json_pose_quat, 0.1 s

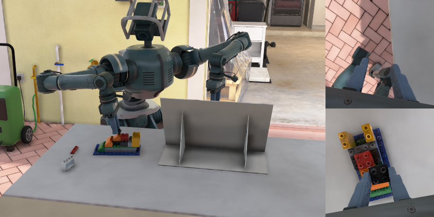R 353 -371 107, 13 16 -98, 77 -64 0, 31. L 388 139 129, -1 0 -100, 41 -91 0, 40. Base. Camera 1723 -1111 737, -77 55 -33, 58 82 1
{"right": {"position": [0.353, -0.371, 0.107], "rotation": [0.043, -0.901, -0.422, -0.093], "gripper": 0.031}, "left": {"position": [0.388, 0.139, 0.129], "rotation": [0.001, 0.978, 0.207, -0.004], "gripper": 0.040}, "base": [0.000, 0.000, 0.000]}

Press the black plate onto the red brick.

{"right": {"position": [0.351, -0.340, 0.099], "rotation": [0.050, -0.889, -0.445, -0.091], "gripper": 0.000}}
